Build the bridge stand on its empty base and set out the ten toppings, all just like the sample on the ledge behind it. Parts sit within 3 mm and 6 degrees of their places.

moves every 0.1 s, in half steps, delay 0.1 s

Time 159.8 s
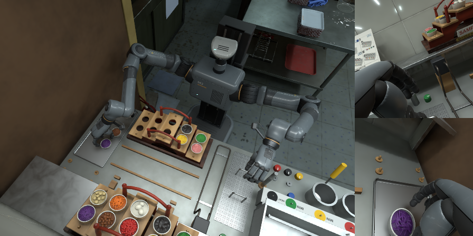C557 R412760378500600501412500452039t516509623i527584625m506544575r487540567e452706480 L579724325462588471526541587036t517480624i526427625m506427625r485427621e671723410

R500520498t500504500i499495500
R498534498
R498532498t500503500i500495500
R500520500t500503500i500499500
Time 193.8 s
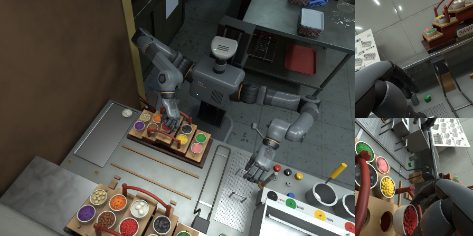C557 R494725379461586467557494418033t517512624i526578625m506544566r487541559e459693495 L579725325462588471526541587036t517480624i526427625m506427625r485427621e671723410

R500528502504500498500
R500532502
R500526500
R500520500
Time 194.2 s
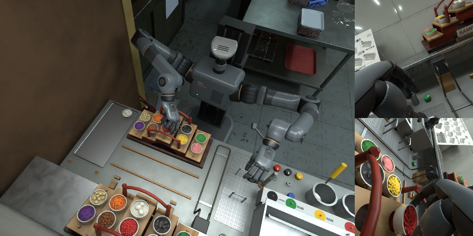C557 R494731379462587469557495418033t517512624i526578625m506544566r487541559e458694495 L579725325462588471526541587036t517480624i526427625m506427625r485427621e671723410

R500514500
hold
hold
hold
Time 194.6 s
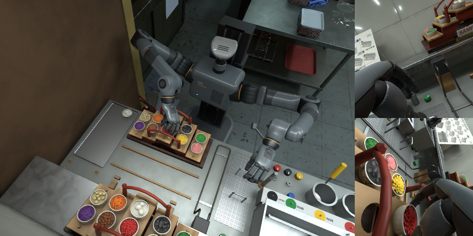C557 R494733379462587468557495418033t517512624i526578625m506544566r487541559e458695494 L579725325462588471526541587036t517480624i526427625m506427625r485427621e671723410

Rt500503500i500497500
Rt499500500i500499500
Rt500499500i500501500
Rt500498500i500502500
Ri500502500
Rt500497500i500503500
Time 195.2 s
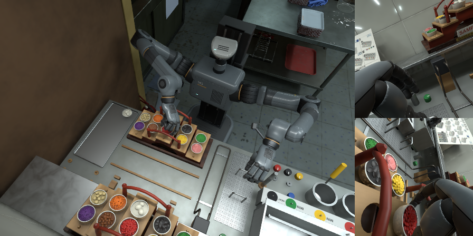C557 R494733379462587468557495418036t516510624i527580625m506544566r487541559e458695494 L579725325462588471526541587036t517480624i526427625m506427625r485427621e671723410

hold
Rt500499500i500503500m500500504r500499504
R500486500m500500506r500499505
R500460500m500500506r500499506
R485448511504498496500m500500505r500500504
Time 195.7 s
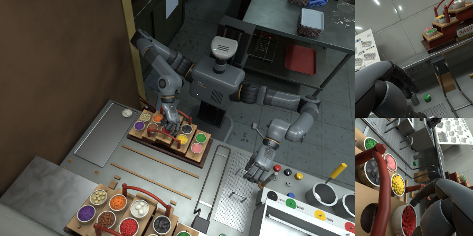C557 R494732379462587468557495418040t516508624i527584625m506544569r487540562e458694494 L579725325462588471526541587036t517480624i526427625m506427625r485427621e671723410

R461456529509496493500r500500503e496506530
R438480547511494491500m500500502e486522545
R423508558513492487500e480538553
R417530559515492485500m500500501e480544553
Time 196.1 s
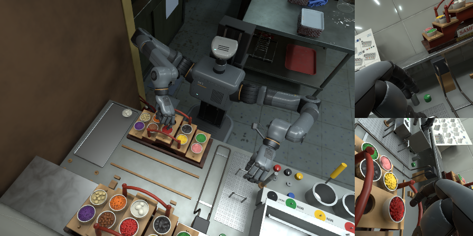C557 R486724385467590472559497419040t516508624i527584625m506544574r487540566e457696500 L579725325462588471526541587036t517480624i526427625m506427625r485427621e672723410

R417538557515492487500e484542547
R419542560515492487500e486540543
R419544560515492487500e491536537
R417544559515492487500
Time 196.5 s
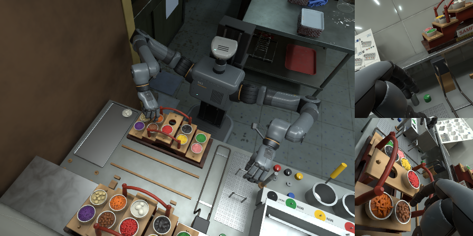C557 R467732400479596481564498423040t516508624i527584625m506544575r487540566e453708513 L579724325462588471526541587036t517480624i526427625m506427625r485427621e671723410

R419542560517492487500
R419542560517492487500
R419544560515492487500
R421552556515492487500
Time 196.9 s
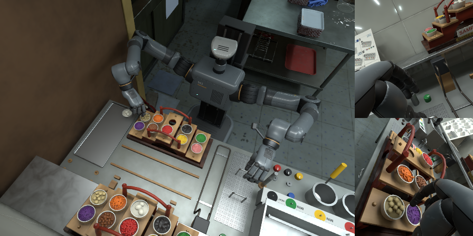C557 R451741412489599489569500427040t516508624i527584625m506544575r487540566e452712517 L579725325462588471526541587036t517480624i526427625m506427625r485427621e671723410

R430562550515492489500
R443568539513494491500
R464564527508498495500
R481548514504498498500
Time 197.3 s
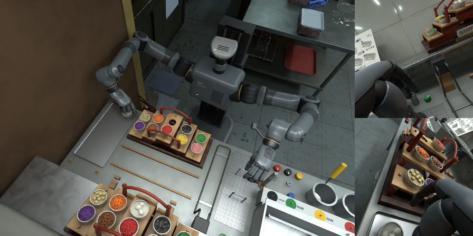C557 R437754423498600499573500431040t516508624i527584625m506544575r487540566e451716519 L579724325462588471526541587036t517480624i526427625m506427625r485427621e671723410

R494522505
hold
hold
hold
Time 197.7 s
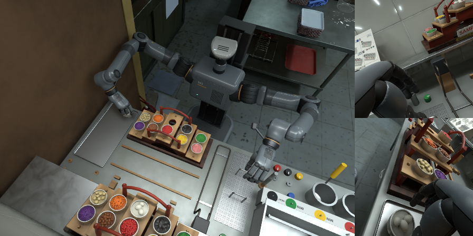C557 R434760425499600500573501432040t516508624i527584625m506544575r487540566e451716519 L579724325462588471526541587036t517480624i526427625m506427625r485427621e671723410

R500518500500502500500t500503500i499495500
R500536500
R500534500i499495500
R500520500t500503500i499495500
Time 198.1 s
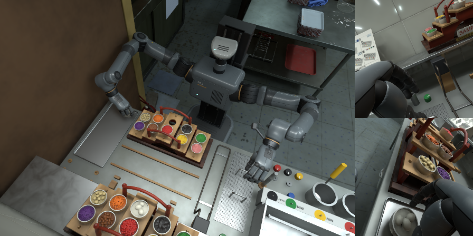C557 R434764425499600501573501431036t516510624i527580625m506544575r487540566e451717519 L579725325462588471526541587036t517480624i526427625m506427625r485427621e671723410

Ri500501500
Rt501499500i500499500
R500494500t501502500i500495500m500500499r500500499
R500484500t501505500i500492500m500500497r500500497
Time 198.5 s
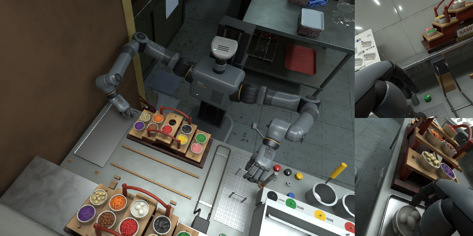C557 R434767425499600500573501431035t516511624i527579625m506544575r487540566e451717519 L579724325462588471526541587036t517480624i526427625m506427625r485427621e671723410

R500464500
R500450500t500508499i499493499m500500497r500500497
R500466500m500500497r500500497
R502486500m500500497r500500497
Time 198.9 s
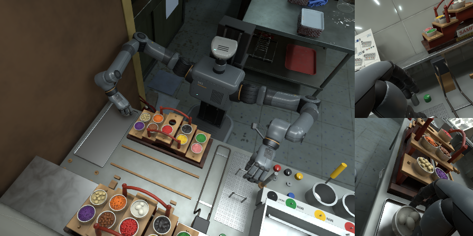C557 R434760425499600500573501431033t517511624i526577625m506544572r487540563e451717519 L579724325462588471526541587036t517480624i526427625m506427625r485427621e671723410

R500498500m500500497r500500497
hold
R502496498t502507500m500500497r500501498
R517478491
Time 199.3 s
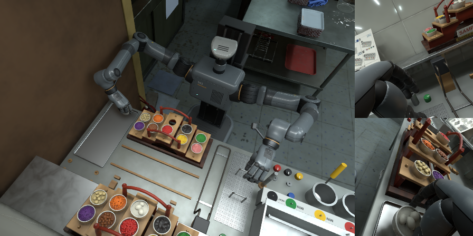C557 R434758425499600500573501431033t516511623i526577625m506544568r487540560e451716519 L579724325462588471526541587036t517480624i526427625m506427625r485427621e671723410

R536458483
R554440474e503480488
R565430467e503474482
R571428464500502500500e504472478
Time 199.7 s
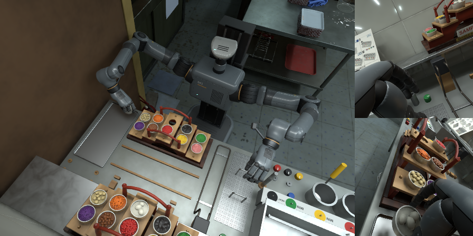C557 R441750421499600500573501431033t517511623i526577625m506544566r487541559e451714517 L579724325462588471526541587036t517480624i526427625m506427625r485427621e671723410

R573432464
R575434464
R577434462
R578434460500502500500
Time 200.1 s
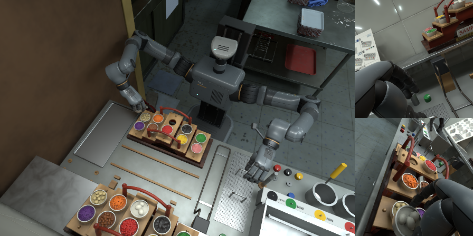C557 R457735413498600501572501431033t517511623i526577625m506544566r487541559e452708512 L579725325462588471526541587036t517480624i526427625m506427625r485427621e671723410

R578438460
R580442460e517460461
R584450459e521458460
R588462455498502498500e522462458
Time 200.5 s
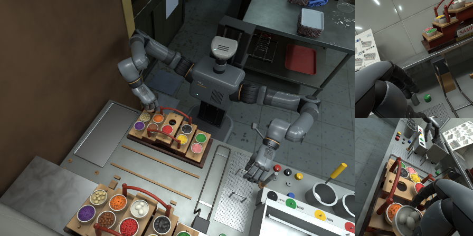C557 R474721405498600501571502430033t517511623i526577625m506544566r487541559e455700503 L579725325462588471526541587036t517480624i526427625m506427625r485427621e671723410

R590476453e522466456
R588498457e521472460
R577522462
R546544478
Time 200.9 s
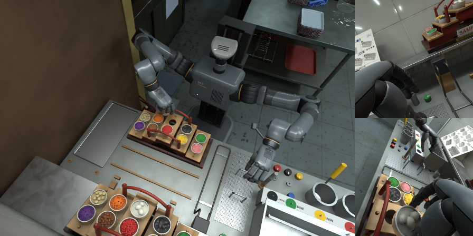C557 R494716395499600501571501429033t517511623i526577625m506544566r487541559e460692493 L579725325462588471526541587036t517480624i526427625m506427625r485427621e671723410

R513556493
R496540502
hold
hold
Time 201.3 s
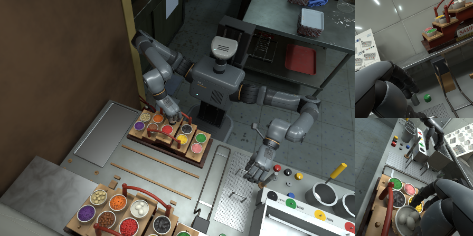C557 R499726392499600500571501429033t517511623i526577625m506544566r487541559e459693491 L579724325462588471526541587036t517480624i526427625m506427625r485427621e671723410

hold
R502514500502502498500
R502528500504502496500
R500532500504500496500e498502500
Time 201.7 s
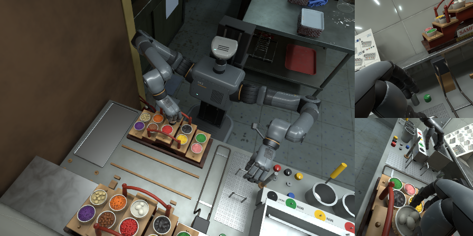C557 R500727392500600501570501429033t517511623i526577625m506544566r487541559e459694491 L579724325462588471526541587036t517480624i526427625m506427625r485427621e671723410

R500526500
R500520502
R500514502
hold
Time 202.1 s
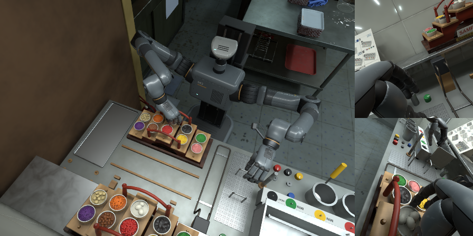C557 R500733392501600503571501429033t517511623i526577625m506544566r487541559e458694491 L579725325462588471526541587036t517480624i526427625m506427625r485427621e671723410

hold
hold
R500500500t500504500i500496500
Rt499500500i500499500
Rt500499500i500501500
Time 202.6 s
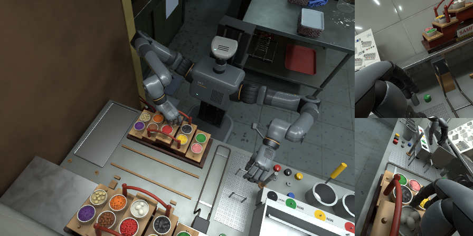C557 R500734392501600502570501429034t516511623i526577625m506544566r487541559e458695491 L579725325462588471526541587036t517480624i526427625m506427625r485427621e671723410

Rt500498500i500502500
Rt501498500i500502500
Rt500497500i500503500
Rt500497500i500505500m500500501r500500501
Rt500499500m500500505r500499504
